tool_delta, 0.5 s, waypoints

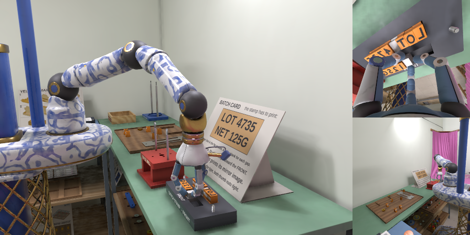R 34 365 799, -3 100 5, -65 2 -76, 24, tips 0 -24 146, 11 7 142, -20 11 146. Base. Camera 422, -1 18 98, 100 3 0

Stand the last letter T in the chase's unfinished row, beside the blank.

R500500500500500500508t500500500i509505505m499500500 B500500500
